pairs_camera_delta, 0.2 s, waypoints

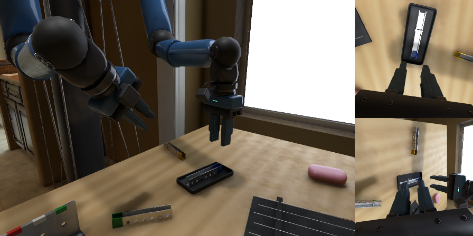R -74 3 496, 45 52 73, 45 -84 32, 20. L 115 56 602, 0 96 28, -61 -22 76, 30. Base. Camera 332, 0 -96 -29

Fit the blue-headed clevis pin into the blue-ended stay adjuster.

done
